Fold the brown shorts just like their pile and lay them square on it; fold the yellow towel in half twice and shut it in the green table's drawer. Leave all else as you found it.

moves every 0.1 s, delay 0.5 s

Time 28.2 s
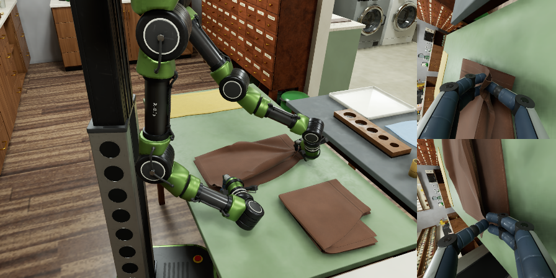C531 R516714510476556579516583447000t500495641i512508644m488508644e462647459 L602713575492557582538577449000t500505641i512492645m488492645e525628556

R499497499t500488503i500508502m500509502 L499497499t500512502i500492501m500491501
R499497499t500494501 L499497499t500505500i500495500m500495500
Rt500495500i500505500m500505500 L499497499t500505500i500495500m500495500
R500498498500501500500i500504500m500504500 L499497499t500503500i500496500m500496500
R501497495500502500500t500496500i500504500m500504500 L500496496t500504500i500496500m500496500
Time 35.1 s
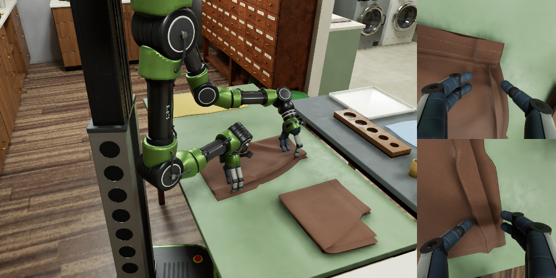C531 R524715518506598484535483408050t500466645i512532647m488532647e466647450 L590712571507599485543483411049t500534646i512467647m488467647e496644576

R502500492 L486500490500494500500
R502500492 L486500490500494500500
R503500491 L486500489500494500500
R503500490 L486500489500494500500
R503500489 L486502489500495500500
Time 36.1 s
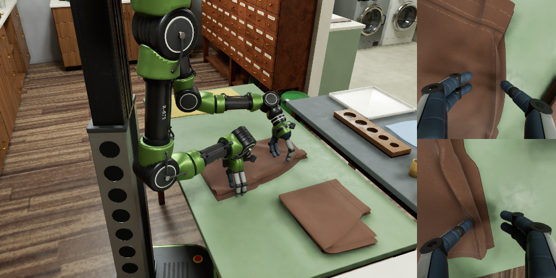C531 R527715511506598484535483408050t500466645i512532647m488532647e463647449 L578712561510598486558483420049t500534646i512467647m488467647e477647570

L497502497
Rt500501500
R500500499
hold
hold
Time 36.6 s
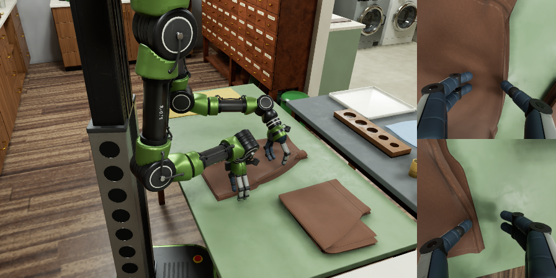C531 R529715506506599484535483408050t500466645i512532647m488532647e461646450 L574714557510598486559483421049t500534646i512467647m488467647e473648570

R501494500501500500500 L498493501501501501500
R503487501502500500500i500501500m500501500 L496485503502502501500t500501500i500499500m500499500
R509481506505500501500 L490478509503505501500
R515479512506500502500t500499500 L483476516503506502500
R522482520507499502500t500499500 L477478522503506502500
R526486525506499502500 L475483525502506502500
R528490528506499502500 L472488527502506502500
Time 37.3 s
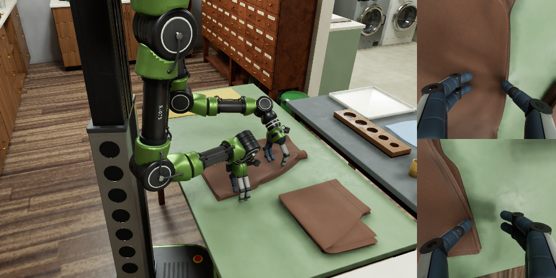C531 R530714504506599484535483408050t500466645i512532647m488532647e461646450 L573714557510599486558483421049t500534646i512467647m488467647e472648570

R528493529506499503500t500499500i500501500m500501500 L472491528501505501500t500501500i500499500m500499500
R528495530506499502500 L470494528501505501500
R528497530506500502500 L470497528502506501500
R528499530505500502500i500501500m500501500 L470499527502507501500t500501500m500499500
R528501530505500502500 L469500527502507501500
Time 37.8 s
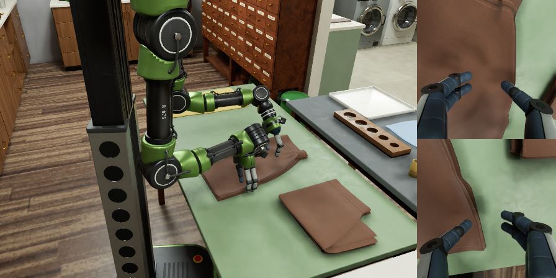C531 R536707510504600492536491407051t500466645i512533647m488533647e467647454 L566705564507599489553487416051t500534646i512467647m488467647e468648569

R528502531505500502500 L469501527501506501500
R527503530506500501500t500499500i500501500m500501500 L469502526501506501500t500501500i500499500m500499500
R523503525505500501500 L474501522501505501500
R517503519504500501500 L479501517501504501500
R509502511 L487501509
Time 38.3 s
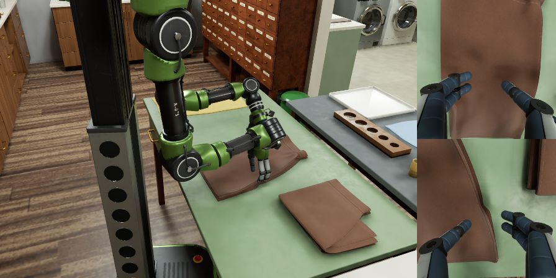C531 R550706525500600501537501407052t500465645i512534647m488534647e484647465 L553703577505599491544490411052t500535646i512466647m488466647e461648566

hold
R500500500
hold
hold
R499502500 L500502500
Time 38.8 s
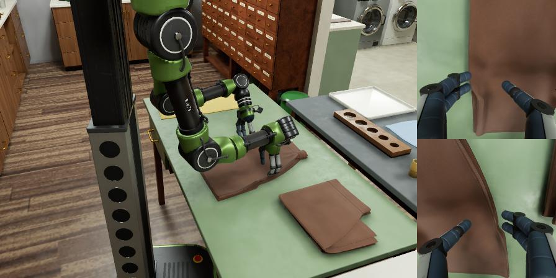C531 R561707536497600508537508407054t500464645i512535647m488535647e495645471 L541704587504600491537491408054t500536646i512465647m488465646e459647563

R499504500 L499506501
R499507499500499500500 L499511501
R499510499 L499514501
R499511499500498500500 L499516501
R499512499 L499517501
R499512499500498500500 L499517501
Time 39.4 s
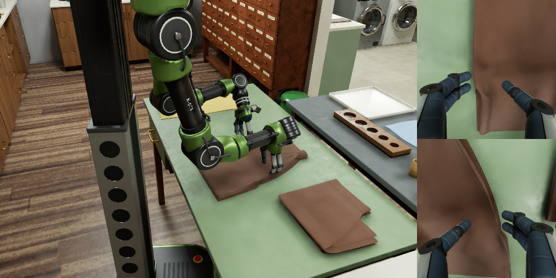C531 R561708537497600508537509407054t500464645i512535647m488535647e496645472 L541704588503600492537491407054t500536646i512465647m488465646e459647563

R499512499 L499516501
R499510499 L499514501
R499507499500499500500 L499511501501501500500
hold
R499501499
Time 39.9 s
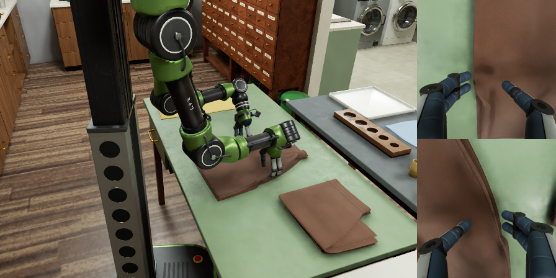C531 R561713537497600508538509408054t500464645i512535647m488535647e497644472 L541711589503600492537491407054t500536645i512465647m488465646e460647563

hold
hold
R499501499 L500501499
R499503499 L500503499
R499503499 L500505499
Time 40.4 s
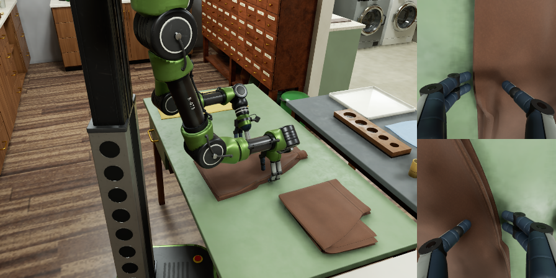C531 R561716537496600508540509409054t500464645i512535647m488535647e498644473 L541716589503600492536492407054t500536646i512465647m488465646e461647564

L499504500
R499501500 L499503500
R499501500
R499502500 L499502499
L499502499499500500500
R500502500
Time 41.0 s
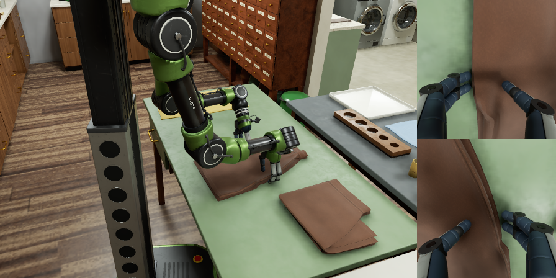C531 R561717537496600508540509409054t500464645i512535647m488535647e498644473 L541718589503600492536492407054t500536645i512465647m488465646e461647564

Li500498501
Lm500499501
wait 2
R499502500t500502500i500499500m500499500 L499502499t500498500i500501500m500501500
R499502501t500506499i500496499m500496499 L499502498t500494499i500504499m500504499
R499502502t500512498i500491499m500491499 L500502497t500488498i500509499m500509499
R498501503t500518495i500485497m500485497 Lt500481495i500515497m500515497
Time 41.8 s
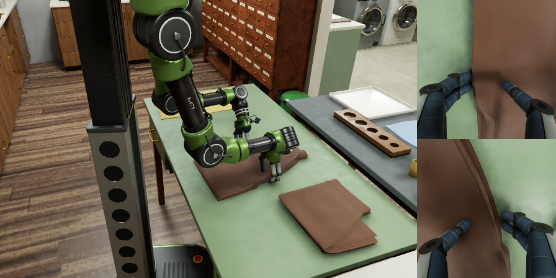C531 R561718536497600507540508409054t500464645i512535646m488535647e498644473 L541718589503600493536492407054t500536646i512466647m488465647e461647564

Rt500517496i500486498m500486498 L500501497t500482495i500515497m500515497
R498500502i500490498m500489498 L499501497t500484495i500514497m500514497
R498501501t500504500i500498501m500498501 L499501497t500488497i500508499m500508499
R498502501t500502501 L499501498t500493499i500503501m500502501
R498502501 L499502498t500496501i500499502m500499502
R499503501t500502500i500501501m500501501 L499502498t500498501
R498503501t500505499i500498500m500497500 L500502498t500499501m500500501
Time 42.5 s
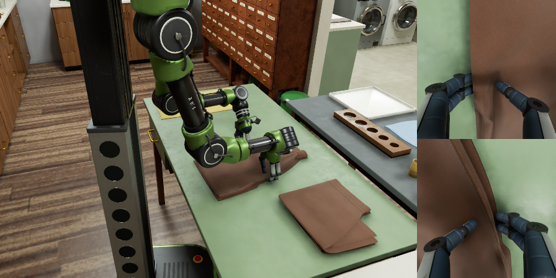C531 R561718538496600508540509409026t500478643i512521644m488521644e498644473 L541718588503600492536491407026t500522643i512480644m488480644e461647564

R498503502t500507499i500496500m500495500 L500502497i500500501m500500501
Rt500512496i500492498m500491498 L500503497t500496499i500502500m500502500
R498502502t500515494i500489497m500488497 L500503497t500495499i500503500m500503500
Rt500516494i500488497m500488497 L500502497t500490497i500507498m500507498
R499501501t500512496i500492498 L500502496t500485495i500511497m500511497
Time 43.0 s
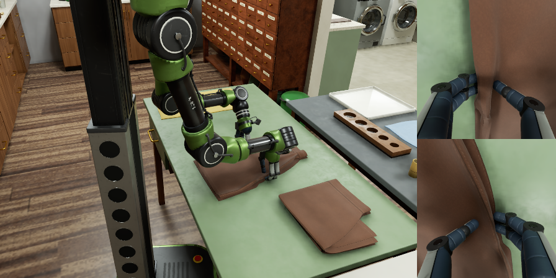C531 R560718538496600508540509409026t500478644i512520645m488521645e498644474 L541718587503600492536491407020t500519644i512482645m488482645e461647564

R499501501t500512496i500493498m500492498 Lt500482493i500513496m500514496
Rt500511496m500494498 L499502497t500482493i500513496m500513496
R499502500t500514495i500492498m500492498 L499501498t500484493i500511496m500511496
R498502501 L499501498t500485494
Rt500515494m500491497 L499502499i500508497m500509497
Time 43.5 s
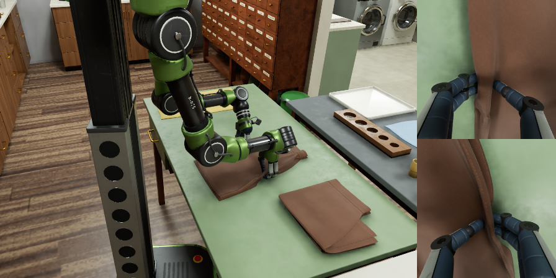C531 R560719540496600508540509409005t500488641i512510643m488510643e498644474 L542718586503600492536491407018t500518644i512484645m488483645e461647565

R498502501t500515493i500491496m500490496 L499502498
R498502501t500515493 L500502498t500486494i500509497
R498503501t500515493i500490496m500489496
R498502501 L500502498t500486493m500510496
R498502502 L500502497i500510496m500511496
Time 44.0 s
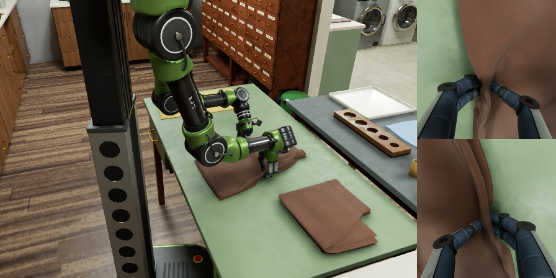C531 R559719541496600508540509409003t500489642i512508643m488509644e498643474 L542719585503600492536491407002t500511642i512492643m488491643e461647564

hold
hold
hold
R499502500 Lt500486494
hold
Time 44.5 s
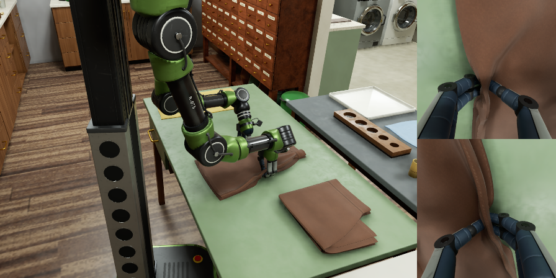C531 R559719541496600508540509409002t500490642i512508644m488510644e498643475 L543719584503600492536491407001t500510642i512492643m488491644e461647565

hold
Lt500486493
R499500500 L499500499
R499497500 L499497499
R499492500 L499493499
R499486500 L498487499
R499482500500500499500t500514494m500488495 L498483499500500499500i500511496
R499480499501500498500 L499480499501500498500t500486493
R499480499501500497500i500489496 L499480499501500497500
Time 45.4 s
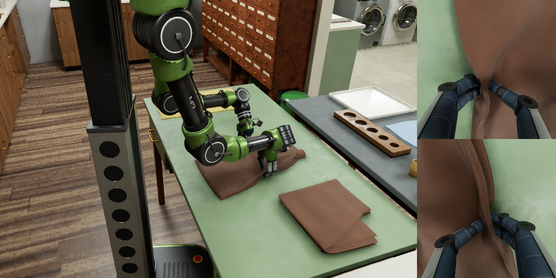C531 R559718542496600508540509409002t500491642i512509644m488510644e498644475 L543719584503600492536491407001t500509642i512492644m488491644e460647565

R500480499502500496500t500514493m500487495 L500480500502500496500
R501481500502500496500 L501481500502500496500t500485493m500511496
R502481501502500496500t500515493i500488495 L502480500502500496500
R502481500501500496500m500486494 L502480500501500496500i500512495
R502481500501500496500 L502480500501500497500
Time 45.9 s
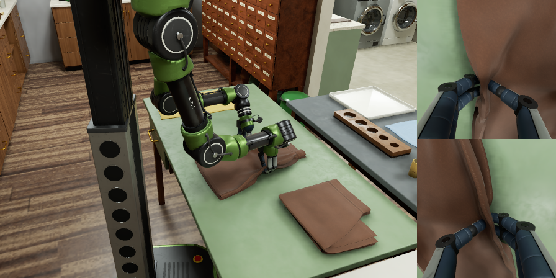C531 R559712542498600508540509409001t500492642i512509644m488510645e496644473 L543713584504600492536491407000t500509642i512491644m488492644e458647563

R502482500501500497500 L501483500501500497500
R501485500501500498500 L501486500
R501489500 L501490500501500498500
hold
hold
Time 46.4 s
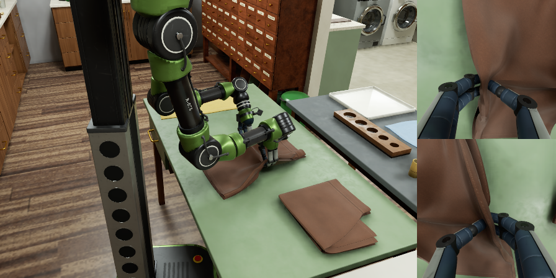C531 R560705542503599511541508409000t500492643i512508645m488510645e494645472 L544705584510599495536492407000t500509642i512491645m488492644e456647562

Lt500485493m500512495
hold
hold
R500492500501500497500 L500491500501500497500i500513495
R501484500503500494500 L501483500502500495500
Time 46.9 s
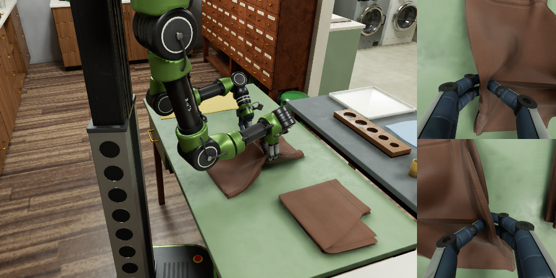C531 R561699542506599511541508409000t500492643i512509645m488510645e493645471 L545700584513599496535492407000t500508642i512491645m488492644e455647562

R504472500504500490500 L504472500503500491500
R506465500505500488500 L507464500504500488500i500513494
R510459500506500486500 L510459501505500486500t500484492
R512458500506500485500 L512458501506500485500
R514459500506500485500 L514458501506500485500
R516459500506500486500i500488495 L516459500506500485500
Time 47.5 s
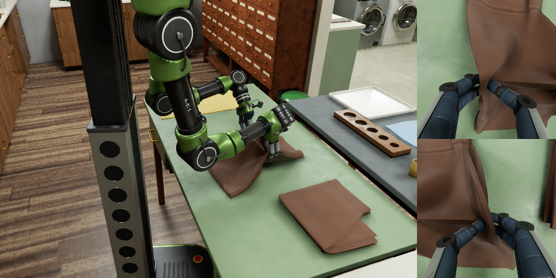C531 R561696543510599513541508409000t500492643i512508645m488510645e492645471 L545696585516599497535492407000t500508643i512491645m488492645e454646561

R518459498506500486500 L518459499505500486500
R520460496505501487500 L520460497505500487500
R522461492504500488500t500516492 L522461493505499488500
R524463489504500489500 L524462489504500489500
R526465486504500490500 L526465486504500490500
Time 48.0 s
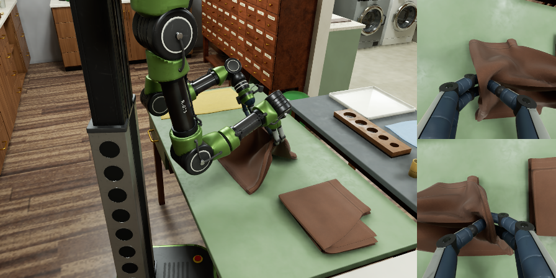C531 R567679543530593522543507410000t500492643i512508645m488510645e488646468 L551679585537593505533492406000t500508643i512491645m488492645e450646559

R527467484504500490500 L527467484503500490500
R529470481504500491500i500487494 L529470481503500490500
R530473479504500491500 L529472479503500491500
R532476477504500490500 L531476477504500490500
R533480476503501490500 L532480475504500490500
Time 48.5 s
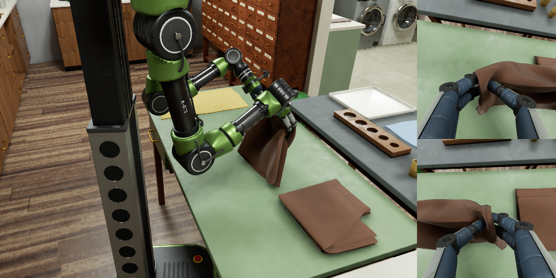C531 R577662541546584528544506410000t500492643i512508645m488510645e489646468 L561662583553584511532493406000t500508643i512491645m488492645e451646561

R533485473503501492500 L534485473503500492500
R534489472502500494500 L534489472502500494500
R534492470501500496500 L534492470501500495500
R533494469501500497500 L533493469501501496500
R533494467501500497500 L532494467501501497500
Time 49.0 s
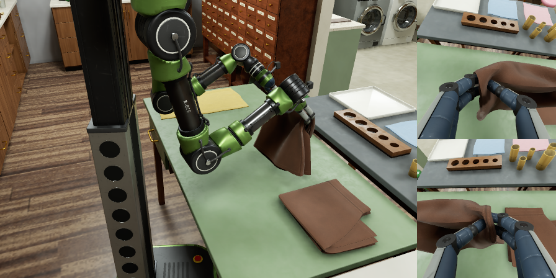C531 R591650533558575533545505411000t500492643i512508645m488510645e494645468 L575650575564575516531494405000t500508643i512491645m488492645e457647566

R532495466501500497500 L531495467501501497500
R531495466501500497500 L531495466501500497500
R531495467501501497500 L530496466501500497500
R530496466501501497500 L531496466501500497500
R531496466m500486494 L530496466
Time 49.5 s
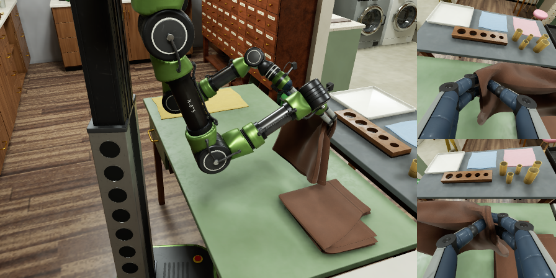C531 R606646520563570535545504411000t500492643i512508645m488510645e502644466 L590646563569570518531494405000t500508643i512491645m488492645e468648569

R531497466501500497500 L531497467501500497500
R531497466501500497500 L531497467501500497500
R531498466 L531498467
R531498467 L530498466500501498500
R531499467500500499500 L530498466
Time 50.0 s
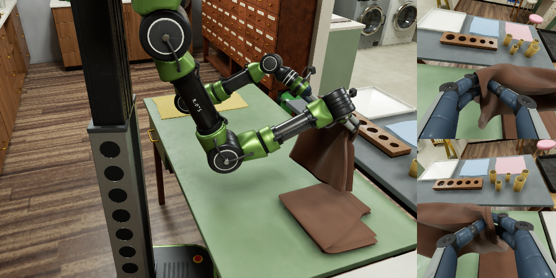C531 R620644506566566536545504411000t500492643i512508645m488510645e511641463 L605645548572567519531495405000t500508643i512491645m488492645e481647567

R531499467 L531499467
R531499466 L531499467
R530499467 L530499468
R525499473 L525499472
R518499479 L519499479
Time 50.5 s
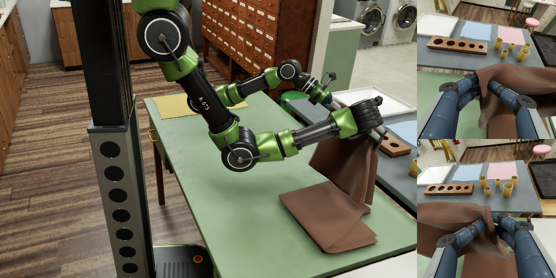C531 R636644490568564537545503411000t500492643i512508645m488510645e524634457 L620644532574564520530495405000t500508643i512491645m488492645e497643561

R510499488 L510499488
hold
hold
hold
hold
